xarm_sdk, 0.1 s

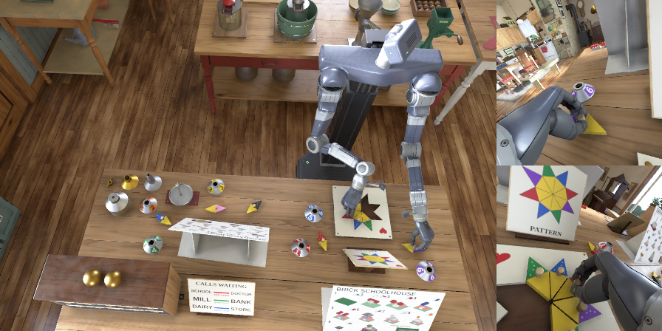R 539 -52 41, 23 9 -97, 83 -54 14, 6, tips 17 36 125, 24 59 125, 6 56 124, -10 43 56, -22 42 51. L 685 234 31, 36 -14 -92, -80 -56 -22, 8, tips 16 -34 124, 23 -58 125, 6 -57 126, -10 -40 63, -21 -39 56. Base. Camera 1218 -501 1664, -49 -4 -87, -7 100 -1
right.set_servo_cartesian([539.1, -51.8, 40.7, 171.7, -11.5, 58.5])
right.set_gripper_position(57)
right.move_thumb(16.5, 35.6, 124.9)
right.move_index(24.4, 58.5, 125.3)
right.move_middle(5.7, 55.5, 124.1)
right.move_ring(-10.0, 42.6, 56.1)
right.move_little(-21.8, 41.6, 51.4)
left.set_servo_cartesian([684.6, 234.2, 30.6, -166.4, -18.4, -59.3])
left.set_gripper_position(71)
left.move_thumb(15.6, -34.5, 124.3)
left.move_index(23.2, -57.7, 125.2)
left.move_middle(6.0, -57.3, 125.9)
left.move_ring(-9.6, -39.9, 62.7)
left.move_little(-20.6, -39.1, 56.3)
base.move(0.0, 0.0, 0.0)

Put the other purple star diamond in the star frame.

right.set_servo_cartesian([539.9, -51.2, 41.1, 171.7, -11.5, 58.5])
right.set_gripper_position(84)
right.move_thumb(16.5, 33.6, 124.9)
right.move_index(24.4, 60.5, 125.3)
right.move_middle(5.7, 57.5, 124.1)
right.move_ring(-10.1, 42.6, 56.1)
right.move_little(-21.3, 41.3, 51.5)
left.set_servo_cartesian([684.7, 233.8, 30.7, -166.4, -18.4, -59.3])
left.set_gripper_position(0)
left.move_thumb(15.4, -43.0, 122.2)
left.move_index(22.6, -54.3, 124.1)
left.move_middle(5.8, -52.9, 124.2)
left.move_ring(-9.7, -39.9, 60.5)
left.move_little(-20.0, -39.3, 55.0)
base.move(0.0, 0.2, 0.0)
